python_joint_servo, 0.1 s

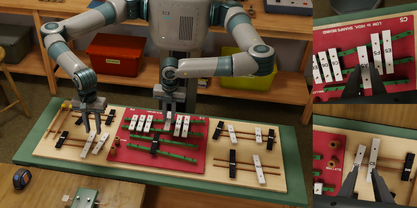R joints 89 41 -92 89 -91 86 -132, 670 -270 911, 0 1 -100, 0 -100 -1, 35. L joints 93 20 -97 106 90 -83 -95, 549 26 915, 0 0 -100, 1 100 0, 21. Torso joints 685. Base. Camera 1650 160 1909, -76 -13 -64, -18 98 1
right.servo_j([1.550, 0.720, -1.612, 1.549, -1.582, 1.507, -2.311])
right.gripper.move(0.035)
left.servo_j([1.617, 0.353, -1.697, 1.842, 1.578, -1.454, -1.661])
left.gripper.move(0.021)
torso.move(0.685)
base.move(0.000, 0.000, 0.000)

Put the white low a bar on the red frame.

right.servo_j([1.540, 0.724, -1.615, 1.478, -1.591, 1.496, -2.385])
left.servo_j([1.601, 0.298, -1.695, 1.835, 1.566, -1.447, -1.612])
left.gripper.move(0.000)
